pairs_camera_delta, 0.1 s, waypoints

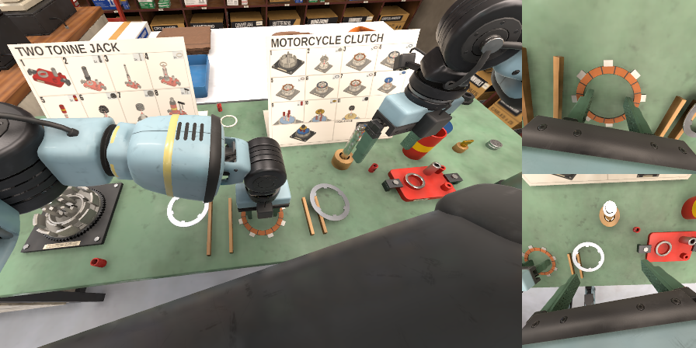R 254 -51 394, 0 56 83, 95 -25 17, 110. L 4 100 493, 0 55 84, 99 -9 6, 54. Base. Camera 478, 0 -55 -83

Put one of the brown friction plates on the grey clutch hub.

R: position x=+0 y=+0 z=+0 rotation rx=+0.5 ry=+0.1 rz=+0.0 | L: position x=+0 y=+1 z=+2 rotation rx=-0.5 ry=-0.7 rz=+0.6 grip=+14
